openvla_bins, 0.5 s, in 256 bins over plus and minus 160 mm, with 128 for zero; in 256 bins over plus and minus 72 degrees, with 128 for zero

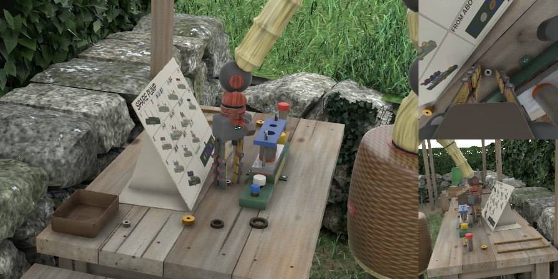R 50 100 1838, -5 92 38, 84 -17 52, 38. Base. Camera 804, 5 -93 -38

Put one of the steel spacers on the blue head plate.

128 128 128 128 128 128 1 128 128 128
